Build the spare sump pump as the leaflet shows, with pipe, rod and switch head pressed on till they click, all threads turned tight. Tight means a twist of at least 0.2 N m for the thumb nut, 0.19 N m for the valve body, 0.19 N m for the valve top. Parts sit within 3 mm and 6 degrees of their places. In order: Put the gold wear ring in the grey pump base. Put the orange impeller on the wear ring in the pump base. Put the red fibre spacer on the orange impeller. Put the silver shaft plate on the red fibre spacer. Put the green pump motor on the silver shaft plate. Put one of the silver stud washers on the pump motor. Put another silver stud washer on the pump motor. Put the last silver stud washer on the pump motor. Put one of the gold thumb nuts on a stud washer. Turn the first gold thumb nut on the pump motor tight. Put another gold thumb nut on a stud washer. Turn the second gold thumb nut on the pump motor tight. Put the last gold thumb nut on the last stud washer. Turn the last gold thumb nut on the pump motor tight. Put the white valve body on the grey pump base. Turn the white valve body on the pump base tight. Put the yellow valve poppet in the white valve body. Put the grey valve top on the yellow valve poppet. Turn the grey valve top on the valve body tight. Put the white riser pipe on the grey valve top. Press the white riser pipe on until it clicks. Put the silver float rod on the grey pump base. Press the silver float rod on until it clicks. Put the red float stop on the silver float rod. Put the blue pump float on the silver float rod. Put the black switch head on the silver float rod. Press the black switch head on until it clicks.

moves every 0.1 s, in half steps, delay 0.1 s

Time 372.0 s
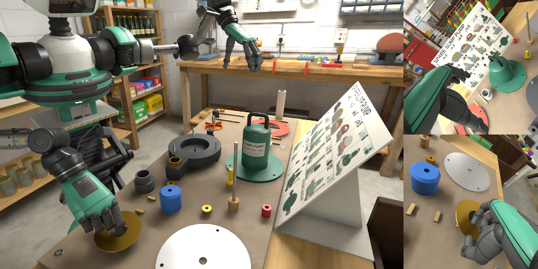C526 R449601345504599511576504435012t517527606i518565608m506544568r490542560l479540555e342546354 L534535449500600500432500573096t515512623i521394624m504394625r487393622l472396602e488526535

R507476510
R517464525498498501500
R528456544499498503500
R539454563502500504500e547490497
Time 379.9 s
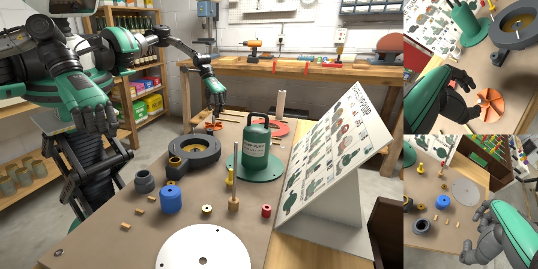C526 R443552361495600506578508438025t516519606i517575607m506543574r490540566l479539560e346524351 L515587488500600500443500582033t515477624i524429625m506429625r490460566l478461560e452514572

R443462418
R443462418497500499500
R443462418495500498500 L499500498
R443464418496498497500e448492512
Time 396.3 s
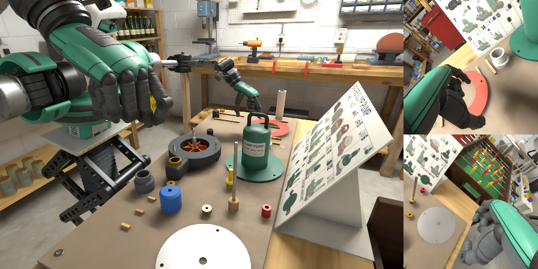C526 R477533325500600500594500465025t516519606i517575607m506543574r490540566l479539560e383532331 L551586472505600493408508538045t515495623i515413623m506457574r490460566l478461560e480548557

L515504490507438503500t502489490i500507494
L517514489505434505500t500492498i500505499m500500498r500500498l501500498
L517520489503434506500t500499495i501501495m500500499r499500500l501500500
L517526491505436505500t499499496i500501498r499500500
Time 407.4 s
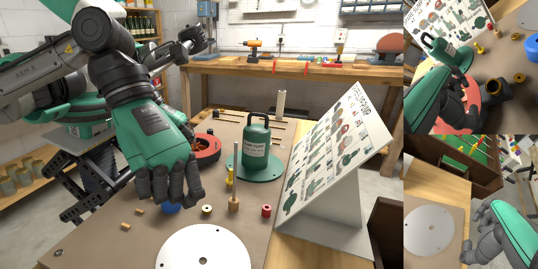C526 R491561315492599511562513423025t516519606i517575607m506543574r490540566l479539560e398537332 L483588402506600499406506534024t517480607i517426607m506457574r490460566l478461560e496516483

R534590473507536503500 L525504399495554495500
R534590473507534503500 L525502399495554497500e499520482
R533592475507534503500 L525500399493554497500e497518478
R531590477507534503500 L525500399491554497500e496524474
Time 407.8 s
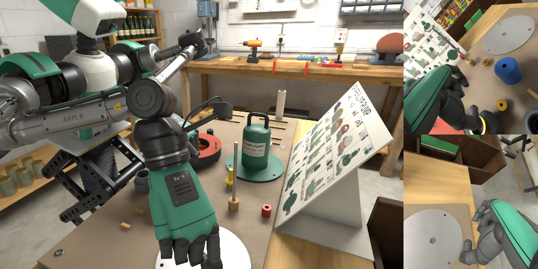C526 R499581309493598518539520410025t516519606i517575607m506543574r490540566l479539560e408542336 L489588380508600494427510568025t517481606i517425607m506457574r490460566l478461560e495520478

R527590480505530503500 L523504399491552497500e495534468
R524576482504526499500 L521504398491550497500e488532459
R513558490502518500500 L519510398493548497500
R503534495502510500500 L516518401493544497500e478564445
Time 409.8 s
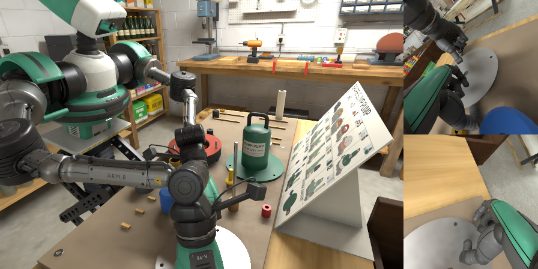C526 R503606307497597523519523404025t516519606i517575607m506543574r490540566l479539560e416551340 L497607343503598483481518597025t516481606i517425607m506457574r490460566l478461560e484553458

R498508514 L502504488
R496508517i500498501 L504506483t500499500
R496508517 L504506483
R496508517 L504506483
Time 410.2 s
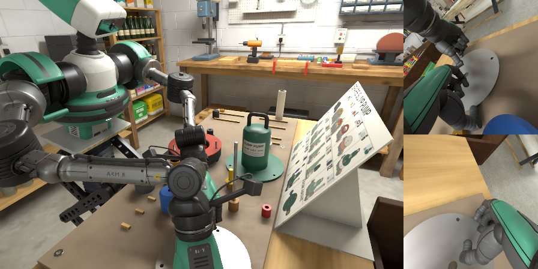C526 R503606309498598522518522404027t516519606i516579607m506543574r490540566l479539560e415551339 L497607341503599483481517597026t517482607i517425607m506457574r490460566l478461560e482554455

R498510516i500494501 L503506481500500500500t501498500
R500510516i500490500 L501506482t501496499
R500512514i501487500 L502508484
Ri501485499 L500508486t500492498
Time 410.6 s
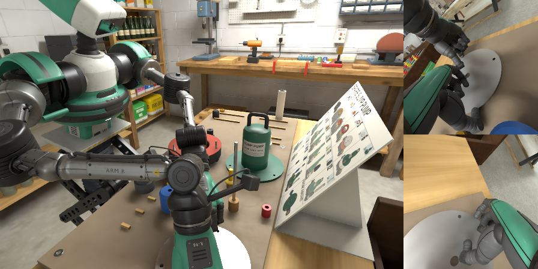C526 R503605310498598521518521404030t516519606i516584609m506543574r490540566l479539560e414551339 L498607340503599485481516597030t518486608i517425607m506457574r490460566l478461560e479553453

Ri501482498 Lt499491497
Ri502481497 Lt499490497
Ri502479497 Lt499489496
Ri502478496 Lt499488496
Ri503476495 Lt499487496
Ri503475494
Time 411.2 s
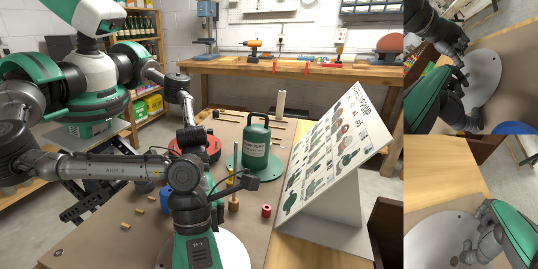C526 R502605310498598521518521404029t516519606i515583609m506543574r490540566l479539560e414551339 L498607340503599485481515597029t518485607i517425607m506457574r490460566l478461560e480553453

Ri504474494
Ri504474493
Ri504473492
Ri503473491 Lt500487495
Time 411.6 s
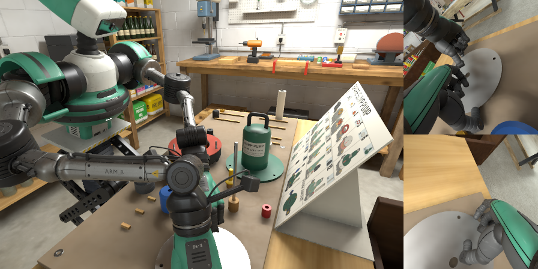C526 R502605309498598521518521404028t516519606i516581609m506543574r490540566l479539560e414551339 L498607340503599485481515597029t518485607i517425607m506457574r490460566l478461560e480553453

hold
Ri504474490
Lt500488495
Ri504474490
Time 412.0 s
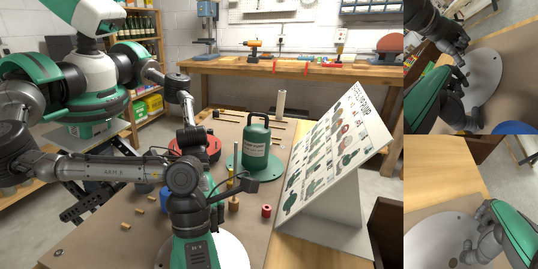C526 R502606309498598521518521404028t516519606i515580609m506543574r490540566l479539560e414551339 L498607340503599485481515597028t519484607i517425607m506457574r490460566l478461560e480553453

Ri504474490 Lt501488495
Ri504474489
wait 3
R507506523i505474489 L496504484
R507504523 L496500484t501488494
R507496523 L496492484
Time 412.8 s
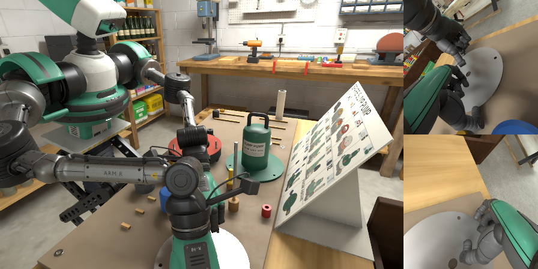C526 R502606309497598522517522404027t516519606i516579608m506543574r490540566l479539560e414551339 L498607340503599485481515597028t520484608i517425607m506457574r490460566l478461560e480553453

R507486523 L494484485
R506478525 L494474485t499488493
R504476526e502484498 L494466487
R504480526i503474489 L494466487
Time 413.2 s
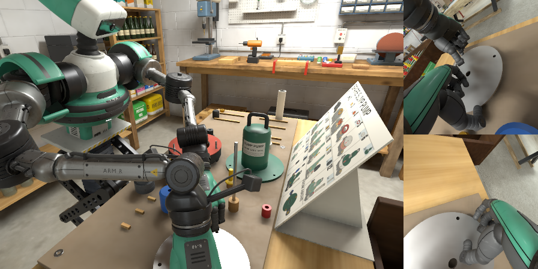C526 R502602308497597522517522404027t516519606i517580608m506543574r490540566l479539560e414549338 L498605340503599485481515597028t523484609i517425607m506457574r490460566l478461560e481552454

R506488527 L496472486t497487492
R506498525504496501500 Lt497487491
L496486486t496487491
R506502527 Lt496487490
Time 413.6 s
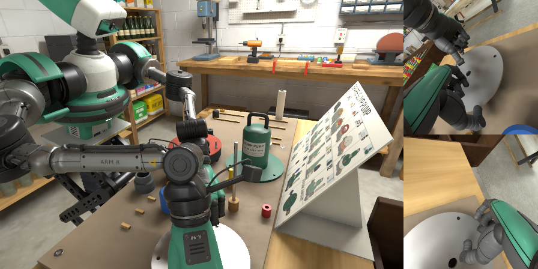C526 R502599308497597522518523404027t516519606i516580608m506543574r490540566l479539560e414548338 L498602340503599485482516597027t522483609i517425607m506457574r490460566l478461560e481551454

hold
hold
hold
R506498527 L494482487t497489491
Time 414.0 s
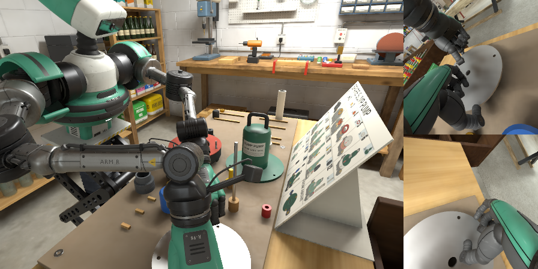C526 R502599308497597522518523404028t516519606i515581608m506543574r490540566l479539560e414548338 L499602340503599485481516597026t521482608i517425607m506457574r490460566l478461560e481551454

R506488529 L492472489496498501500
R503472536502496500500 L489458496
R501458546502494500500 L486446502498496498500t497489491
R495450559504492499500 L480438517498494498500
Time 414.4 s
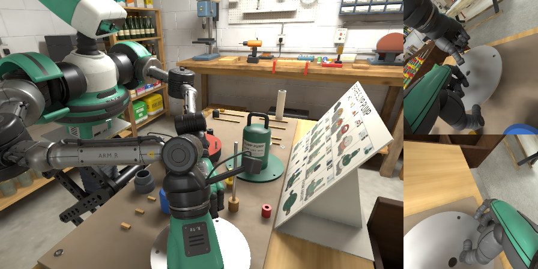C526 R501593310497598522519522404028t516519606i515581608m506543574r490540566l479539560e413546337 L497595342504599484480516597026t521482608i517425607m506457574r490460566l478461560e485548457

R491450574504492501500 L476436530498494500500e531460534
R488456585504490501500 L474444542498494500500e534460541
R488464593504488499500 L473452549498492500500
R488474597504488499500 L474462554498490500500
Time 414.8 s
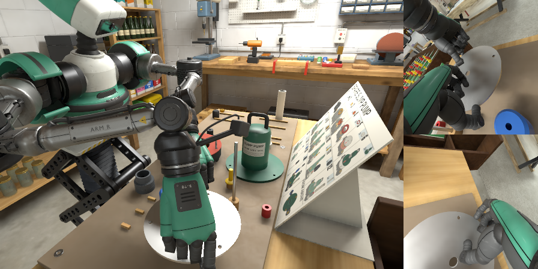C526 R498583322497597522523522405028t516519606i515582608m506543574r490540566l479539560e408544335 L492585352505599484475517595025t520482608i517425607m506457574r490460566l478461560e493541468

R488480599504486501500 L476466556498490500500
R489486601504486501500 L478472558500490500500t497489492
R489490603504486501500e500496500 L481478560500488500500
R491496604504484501500e504496501 L483482561500486500500
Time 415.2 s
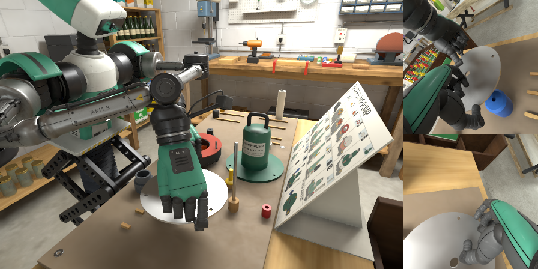C526 R495579337496597522531522407028t516519606i515581608m506543574r490540566l479539560e406543335 L486581367507599485468517593026t520482608i517425607m506457574r490460566l478461560e499538480

R493498604504482501500 L487484563500486498500
R496502606504482501500 L491488562500484498500e512484543
R499504605504482501500 L495492561500482498500e510486541
R503506605504480501500 L499494561500482498500e508492539
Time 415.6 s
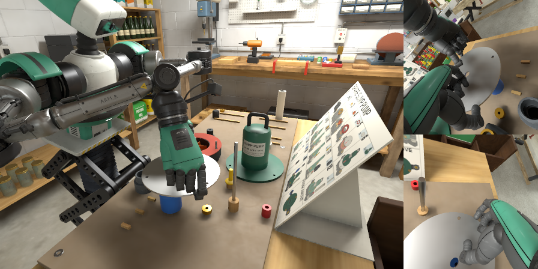C526 R494579355494597522541523411028t516519606i515581608m506543574r490540566l479539560e409543336 L482580383509599486458517589025t520482608i517425607m506457574r490460566l478461560e502536491

R508506606504478501500 L505494560500480498500e506494540
R514510605504476501500 L511498559500478498500e506494542
R521510602504474499500 L518500556502478498500t497489492
R531512597504474499500 L531500548502476498500
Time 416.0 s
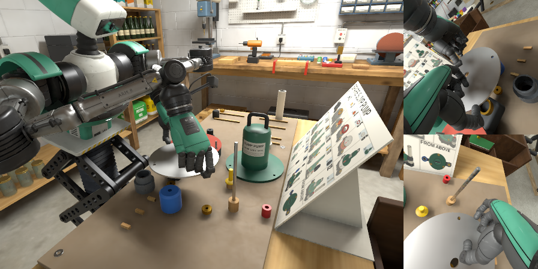C526 R498580372491597522554523419028t516519606i515581608m506543574r490540566l479539560e416544339 L482581399512599488446516583025t520482608i517425607m506457574r490460566l478461560e503535501

R539510587504474501500 L542498538500474498500
R541510569502476502500e551498531 L546496523500476498500
R538508551502480502500e540496526 L548494507500480498500
R525506535502486502500e525500519 L540496496499486496500
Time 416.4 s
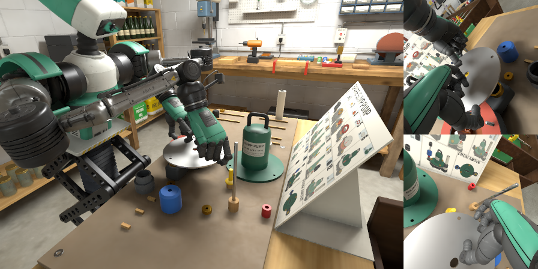C526 R508581383488597520565523428028t516519606i515581608m506543574r490540566l479539560e426544345 L488582407513599491434516574026t520482608i517425607m506457574r490460566l478461560e503536507

R510508527502490500500e514502510 L531498489499492496500
R497508523 L521494489500494498500
L517492489
hold
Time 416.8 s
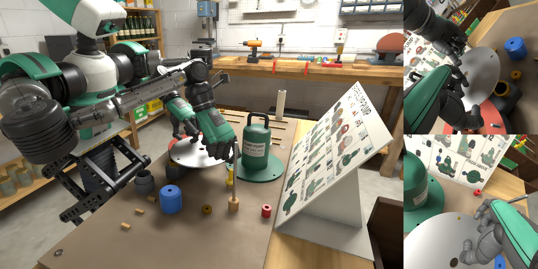C526 R511581383488597520568523430028t516519606i515581608m506543574r490540566l479539560e428544346 L490583407514599492432515572025t520482608i517425607m506457574r490460566l478461560e503536506

Lt496489492
hold
B496506500
B488515500
B480524500
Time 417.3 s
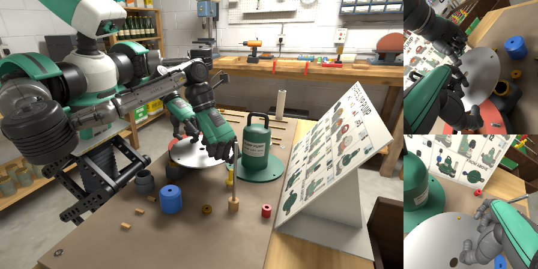C526 R511582385488597521568523430028t516519606i515581608m506543574r490540566l479539560e427544350 L490584409514599493432515572025t519481608i517425607m506457574r490460566l478461560e502536510

Lt498489493 B475531500
B472536500
B472536500
B474532500
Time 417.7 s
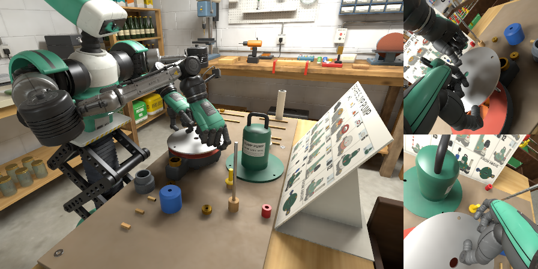C526 R506581406488597520568523430028t516519606i515581608m506543574r490540566l479539560e423544368 L485583429514599492432516572026t519482609i517425607m506457574r490460566l478461560e498536528

R490506518 B479525500
B487517500
B495507500
hold
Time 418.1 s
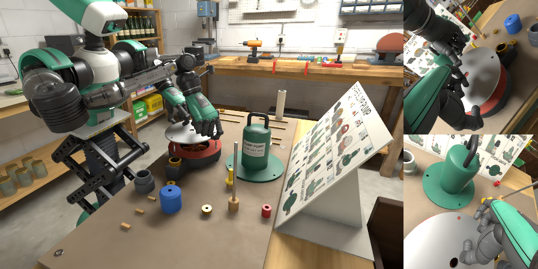C526 R503581416488597520568522430028t516519606i515581608m506543574r490540566l479539560e420544378 L482583439514599491432516572026t519482609i517425607m506457574r490460566l478461560e495536538

Lt498487492
hold
hold
hold
